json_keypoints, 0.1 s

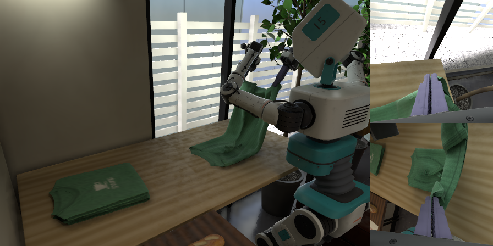R 393 -76 360, 6 53 -85, 15 -84 -52, 3. L 608 -32 358, 61 -29 -74, -4 -94 34, 3. Base. Camera -527 1028 658, 81 -47 -36, -51 -86 0
{"right": {"points": [386.0, -139.8, 461.4, 391.4, -66.4, 365.9, 394.9, -85.8, 353.9]}, "left": {"points": [534.4, 2.3, 447.0, 607.2, -42.9, 362.2, 608.1, -21.6, 354.6]}, "base": [0.0, 0.0, 0.000]}

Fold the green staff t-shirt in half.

{"right": {"points": [385.2, -133.1, 461.3, 390.1, -60.8, 365.1, 393.0, -77.7, 354.6]}, "left": {"points": [534.5, 8.2, 447.5, 607.0, -36.1, 362.1, 607.6, -15.8, 354.8]}, "base": [-0.1, 0.0, 0.000]}
